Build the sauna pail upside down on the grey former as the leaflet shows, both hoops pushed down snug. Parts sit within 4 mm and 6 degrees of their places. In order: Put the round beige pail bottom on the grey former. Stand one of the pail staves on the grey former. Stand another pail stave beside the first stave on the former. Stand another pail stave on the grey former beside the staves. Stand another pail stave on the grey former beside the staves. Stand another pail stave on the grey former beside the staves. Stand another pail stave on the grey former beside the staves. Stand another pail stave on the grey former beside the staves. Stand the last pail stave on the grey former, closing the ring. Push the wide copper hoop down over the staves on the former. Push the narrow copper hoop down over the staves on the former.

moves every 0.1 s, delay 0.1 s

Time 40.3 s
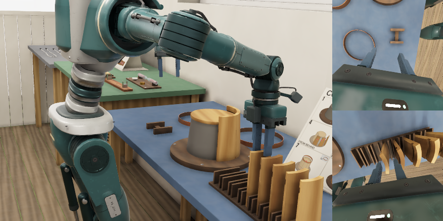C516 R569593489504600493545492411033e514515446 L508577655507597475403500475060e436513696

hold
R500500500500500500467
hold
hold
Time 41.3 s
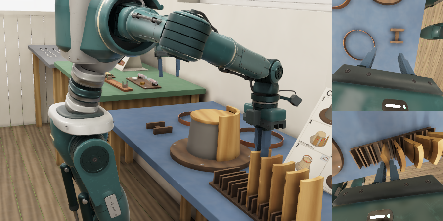C516 R570593489504600493545492411012e514515446 L508577655507597475403500475060e436513696

R500470501500499500500
R501462507500496500500
R503463515500492500500
R507477534500482500500
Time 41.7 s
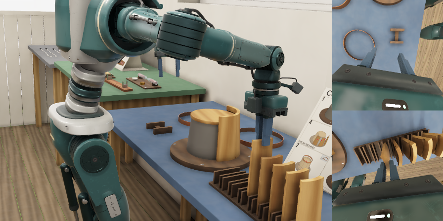C516 R570581491504600493548492413012e513515445 L508577655507597475403500475060e436513696

R510492551500473500500
R511501561499468500500e546498527
R512501561500467500500
R512501561501467500500
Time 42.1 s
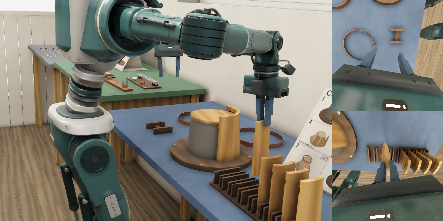C516 R574577512506600494577491437012e530514456 L508577655507597475403500475060e436513696

R512502560501467500500
R511502561501467499500
R511501561501467499500
R511500561500468499500
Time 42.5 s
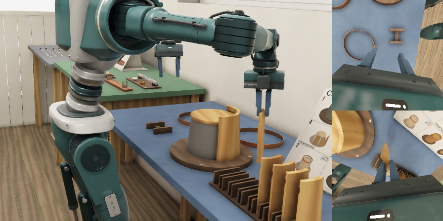C516 R580578538508600498598492480012e546516472 L508577655507597475403500475060e436513696

R512501561500468499500
R510501561501467499500
R508501561501467500500
R503500561501467500500
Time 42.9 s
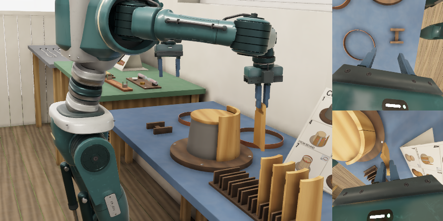C516 R584579563508600502596492528012e556518494 L508577655507597475403500475060e436513696

R497500561501467499500e512482554
R487501559501466499500e508482551
R477501555500466499500
R464505548500466500500
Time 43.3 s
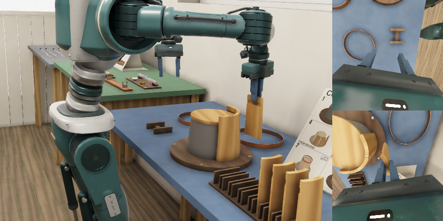C516 R582579589506600506572492569012e560514515 L508577655507597475403500475060e436513696

R458506539501468500500
R457511522501475500500
R460515507501483500500
R468516496500491500500
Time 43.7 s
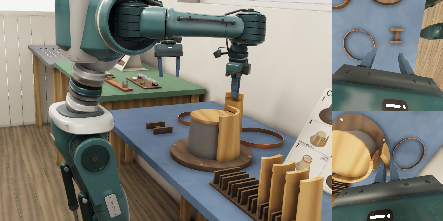C516 R565583602503600508538491592012e560517523 L508577655507597475403500475060e436513696

R477513492500495500500
R488508494
R494504497
hold
